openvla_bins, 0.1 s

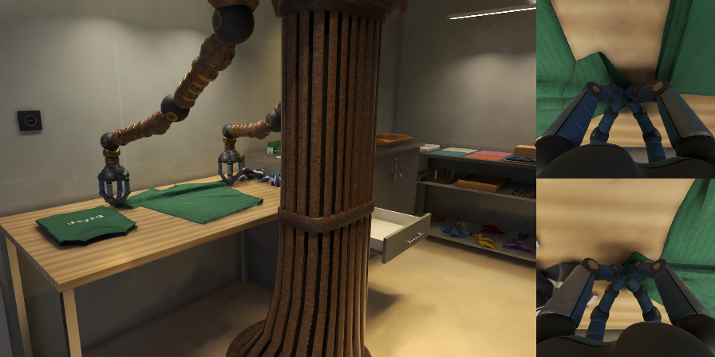R -216 11 2170, 0 98 22, -100 0 -2, 8, tips 0 -14 174, 13 0 173, 0 14 173, -12 0 173. L -695 111 1734, 0 98 22, 1 22 -97, 5, tips 0 13 174, 9 -1 172, 2 -12 173, -13 1 173. Base. Camera 1319, 0 -98 -22

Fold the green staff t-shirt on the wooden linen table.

128 128 128 128 128 128 0 128 125 130 132 128 132 128 131 131 124 128 131 128 128 128 128 128 128 0 128 131 130 132 128 132 128 124 132 124 128 131 128 128 128
